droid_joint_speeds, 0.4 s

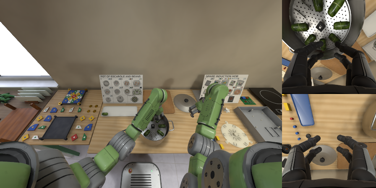R joints 30 -12 79 45 122 146 2, 455 -413 202, 0 0 -100, 0 100 0, 43, tips 18 -30 146, 18 30 146, -18 30 146, -18 -30 146. L joints -39 5 49 59 125 141 27, 457 -112 177, 5 -5 -100, 73 68 1, 29, tips 18 22 146, 18 -23 146, -18 -23 146, -18 23 147. Torso joints 848. Base. Head 0 49. Camera 111 -3 831, 65 0 -76, 0 -100 0

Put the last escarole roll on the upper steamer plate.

[0.01, 0.00, 0.00, 0.00, 0.00, 0.00, 0.00, 0.65, 0.000, 0.000, 0.000, 0.000, 0.000, 0.000, 0.000, 0.000, 0.000, 0.000, 0.000, 0.000, 0.47, -0.41, 0.37, 0.07, -0.01, 0.10, -0.93, 0.77, 0.000, 0.000, 0.000, 0.000, 0.000, 0.000, 0.000, 0.000, 0.000, 0.000, 0.000, 0.000, 0.000, 0.000, 0.000, 0.000, 0.00, 0.00]
